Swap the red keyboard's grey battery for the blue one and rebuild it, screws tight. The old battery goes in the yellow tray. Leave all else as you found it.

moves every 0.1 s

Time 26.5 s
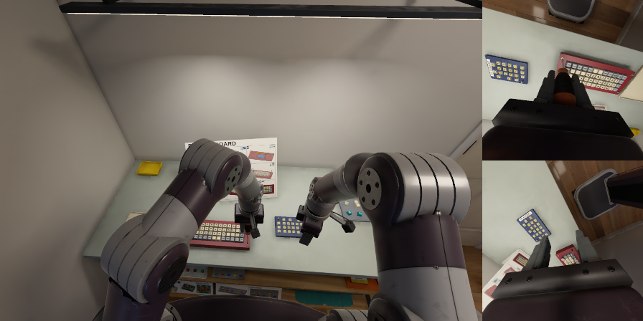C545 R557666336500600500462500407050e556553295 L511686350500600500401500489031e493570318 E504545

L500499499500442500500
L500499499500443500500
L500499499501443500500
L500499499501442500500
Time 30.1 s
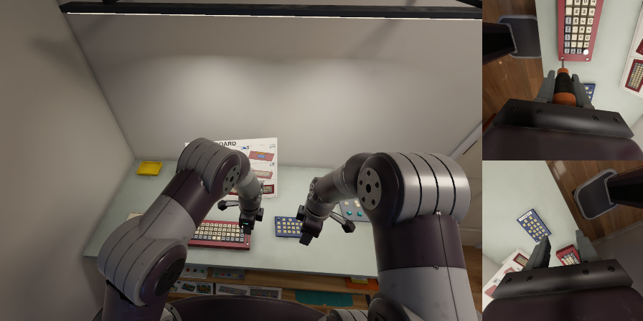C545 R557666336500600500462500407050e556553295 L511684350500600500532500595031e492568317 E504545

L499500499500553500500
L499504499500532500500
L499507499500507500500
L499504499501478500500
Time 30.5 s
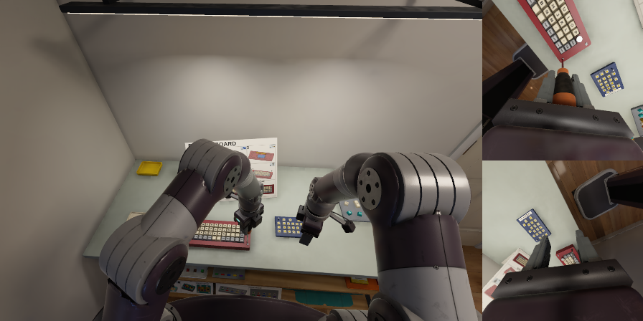C545 R557666336500600500462500407050e556553295 L511686350499600500572501569031e493570318 E504545

L499502499501454500500
L499502499500444499500
L499502499500442499500
L500502498500442500500
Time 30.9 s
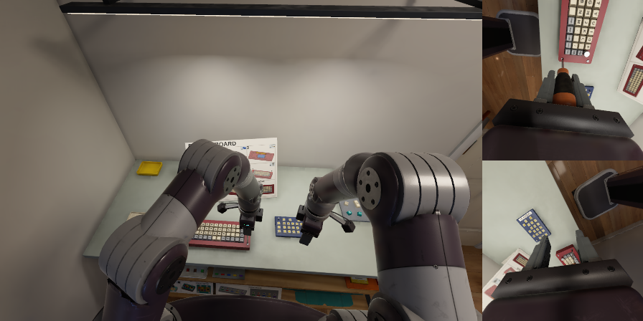C545 R557666337500600500462500407050e556553295 L511686350501600500504500600031e493570318 E504545

L499500499500442501500
L499500499500443500500
L499500499501443500500
L500500499500442500500
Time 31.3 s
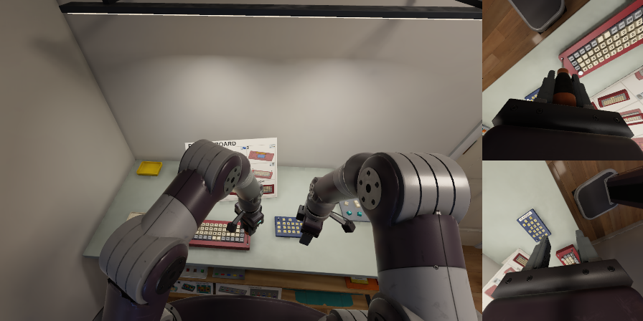C545 R557666336500600500462500407050e556553295 L511686350500600500426500567031e493570318 E504545

L500499500500443500500
L500499500500443500500
L499499500501443500500
L499499499501443500500
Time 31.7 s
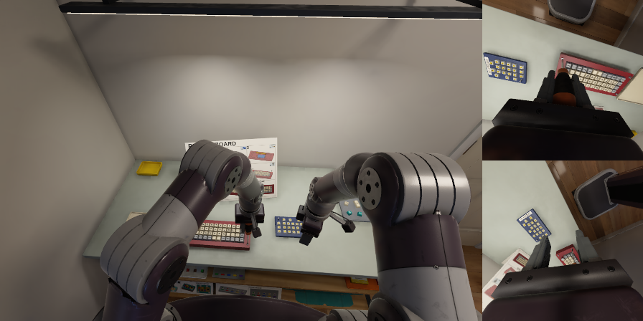C545 R557666336500600500462500407050e556553295 L511686350500600499401500486031e493570318 E504545

L499499499501443500500
L499499500501443500500
L499499500501443500500
L499499500501443500500
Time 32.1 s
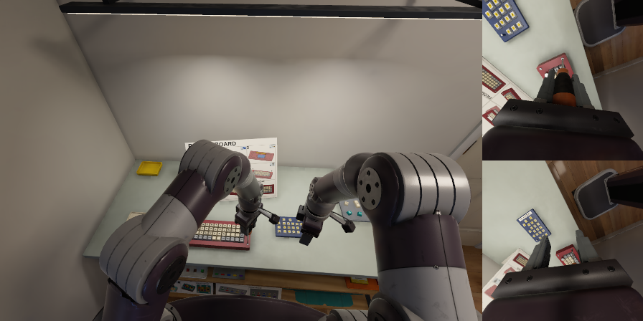C545 R557666336500600500462500407050e556553295 L511686350500600499447500415031e493570318 E504545

L499499500501443500500
L499499500501443500500
L499499500501443500500
L499499500501443500500
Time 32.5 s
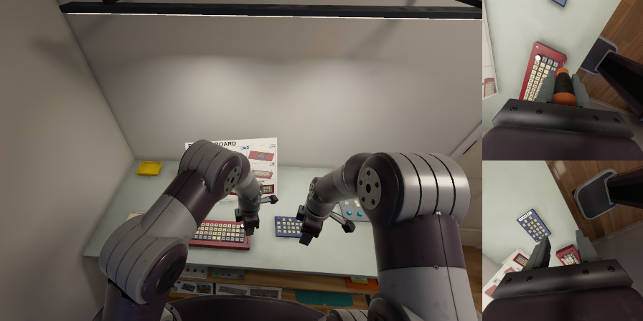C545 R557666336500600500462500407050e556553295 L511686350500600499531499405031e493570318 E504545

L499499500501447501500
L499499500501468501500
L499499500501489500500
hold
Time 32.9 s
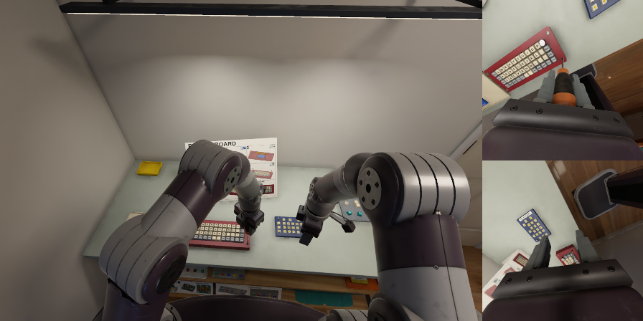C545 R557666336499600500462500407050e556553295 L511686350500600499574499432031e493570318 E504545

hold
L499496499
L499493499501504500500
L499494499501525500500
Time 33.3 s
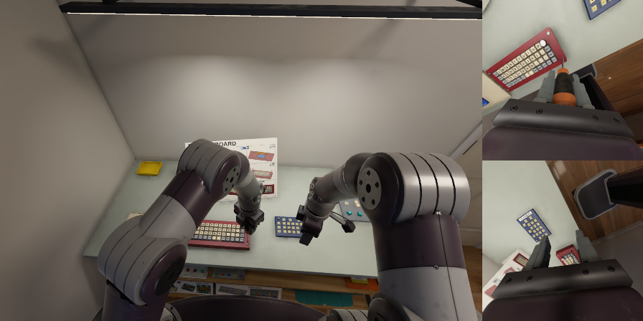C545 R557666336500600500462500407050e556553295 L511685350500600500572500431030e492569317 E504545

L500498499500546500500
L500499499500555500500
L500499499500556500500
L499499498500557500500
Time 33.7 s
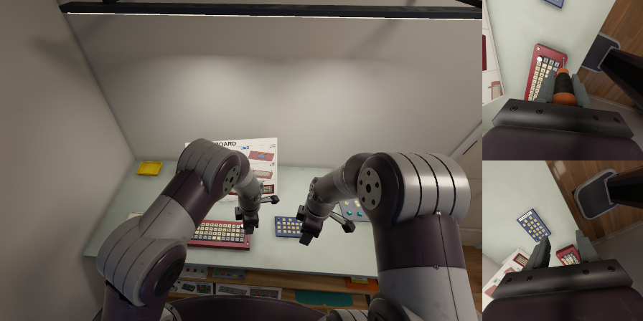C545 R557666336500600500462500407050e556553295 L511684350500600500503500400030e492569317 E504545

L499499498500557500500
L500499499500557500500
L500499499500557500500
L499499499500557500500
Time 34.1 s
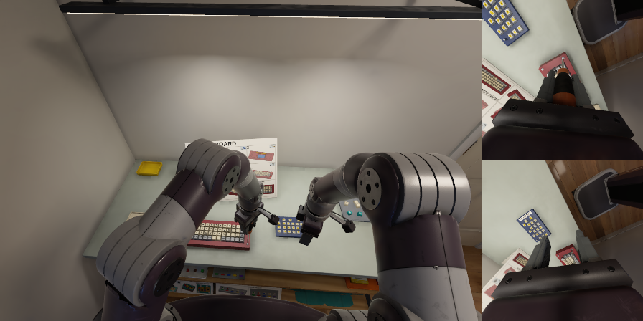C545 R557666336500600500462500407050e556553295 L511685350500600500425500434030e492569317 E504545

L499499499500557500500
L500499499500557500500
L500499498500557500500
L499499498500557500500
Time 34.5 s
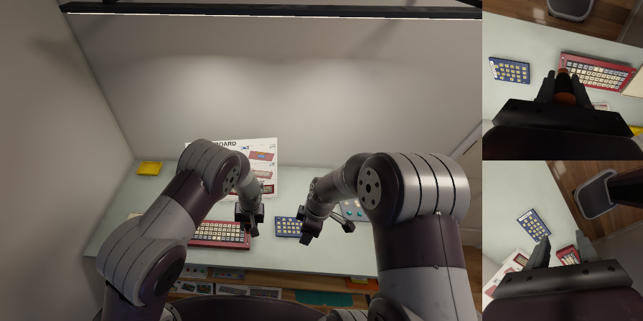C545 R557666336500600500462500407050e556553295 L511685350500600500401500515030e492569317 E504545

L499499499500556500500
L499499499500557500500
L499499499500557500500
L499499499500557500500
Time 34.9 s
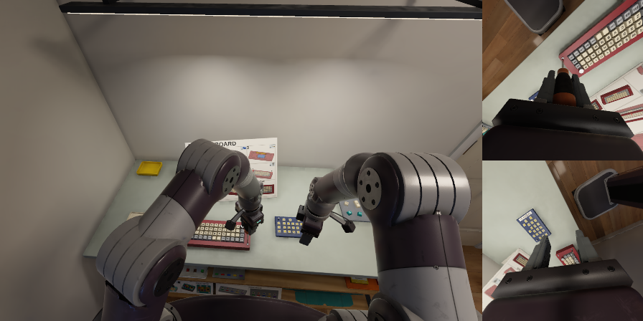C545 R557666336500600500462500407050e556553295 L511685350500600500448500585030e492569317 E504545

L499499499501557500500
L499499499501557500500
L499499498500557500500
L499499499500557500500
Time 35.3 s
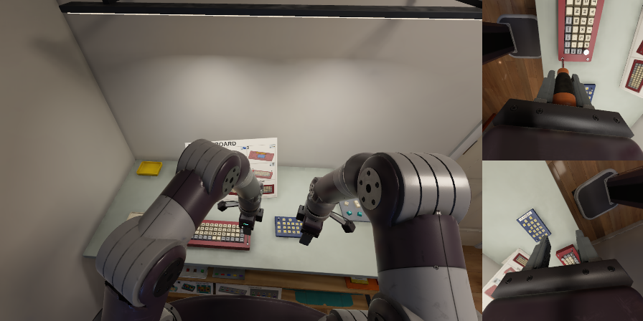C545 R557666336500600500462500407050e556553295 L511685350500600500532500595030e492569317 E504545

L499499499500553500500
L499503499500533500500
L500507499500507500500
L500505499501477500500
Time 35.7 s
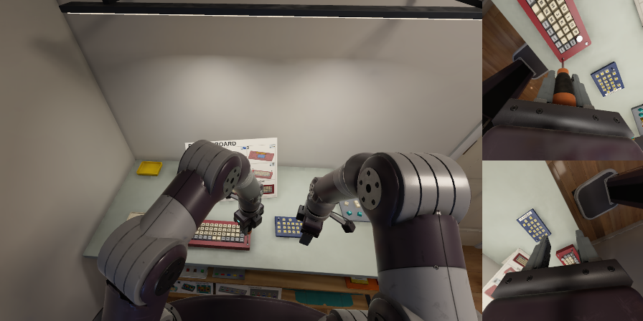C545 R557666336500600500462500407050e556553295 L511686350500600500572500569031e493570318 E504545

L499502499501454500500
L499501499500445500500
L499501500500443500500
L499501499500442500500
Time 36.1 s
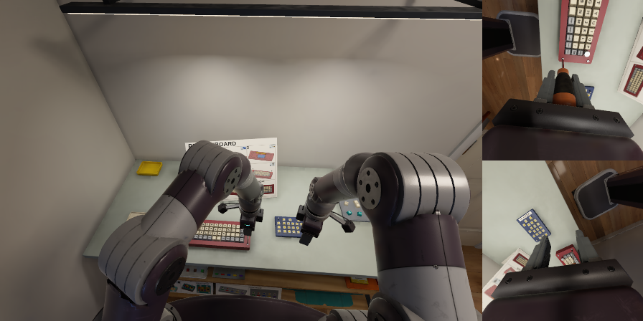C545 R557666337500600500462500407050e556553295 L511686350500600500505500600030e493570318 E504545

L499501499501442500500
L499501499501442500500
L499501499500442500500
L499501500500442500500
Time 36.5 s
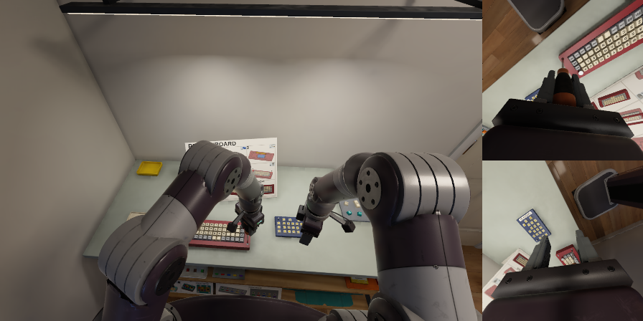C545 R557666337500600500462500407050e556553295 L511686350500600500426500568030e493570318 E504545

L499501500501442500500
L499501499501442500500
L499501499501442500500
L499501500501442500500
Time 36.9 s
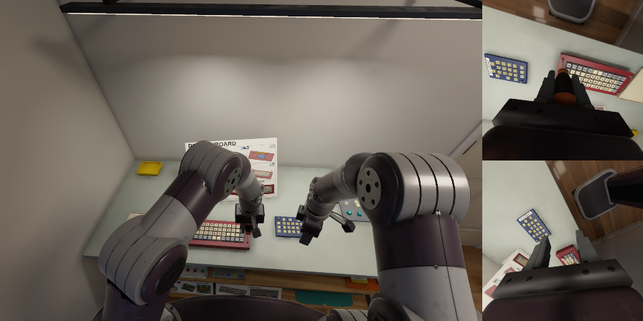C545 R557666337500600500462500407050e556553295 L511686350500600500401500487030e493570318 E504545

L499501500501442500500
L498501499501442500500
L498501499501442500500
L498501499501442500500
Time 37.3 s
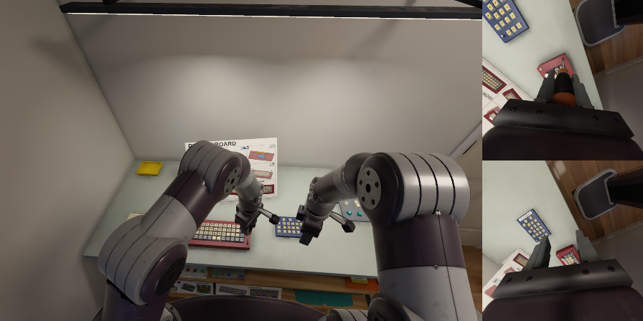C545 R557666337500600500462500407050e556553295 L511686350500600500446500416030e493570318 E504545

L499501499501442500500
L499501499501442500500
L499501499501442500500
L499501499500442500500
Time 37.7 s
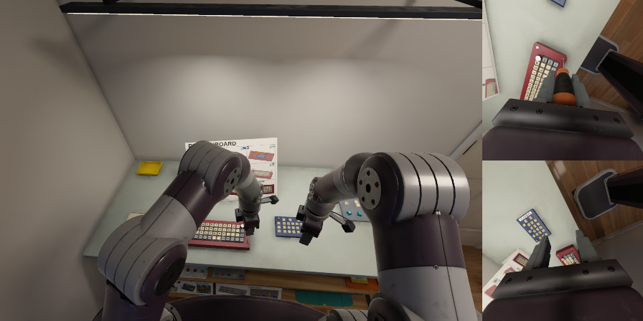C545 R557666337500600500462500407050e556553295 L511686350500600500530500405030e493570318 E504545

L499501499500446500500
L499501499501466500500
L499501499501487500500
hold
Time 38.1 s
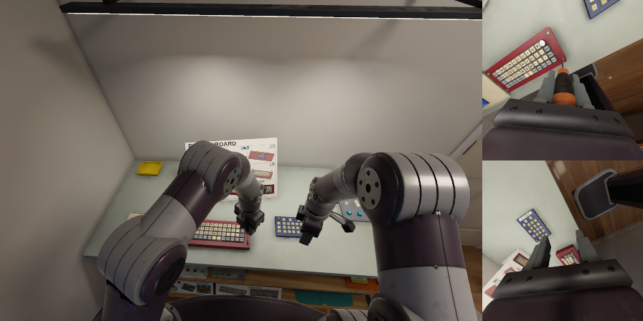C545 R557666337500600500462500407050e556553295 L511686350500600500573500432030e493570318 E504545

hold
L499497499
L499493499500504500500
L499493499500524500500
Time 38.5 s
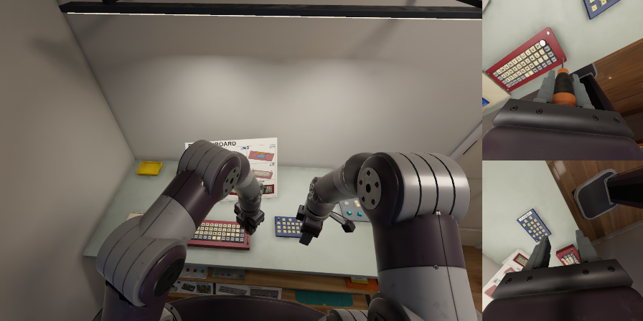C545 R557666336500600500462500407050e556553295 L511685350500600500572500430030e492569317 E504545

L499497499500545500500
L500499499500555500500
L500499499500557500500
L500499499500557500500
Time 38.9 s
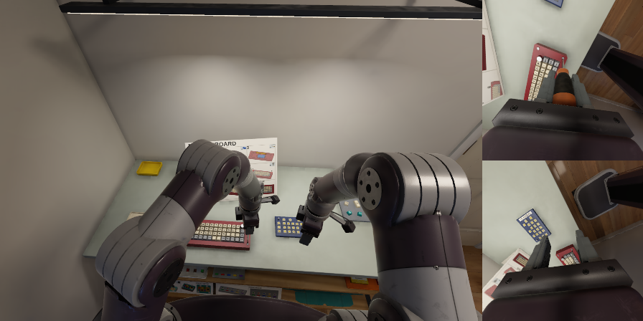C545 R557666336500600500462500407050e556553295 L511684350500600500503500400030e492569317 E504545

L500499499500557500500
L499499499500557500500
L499499498500557500500
L499499498500557500500
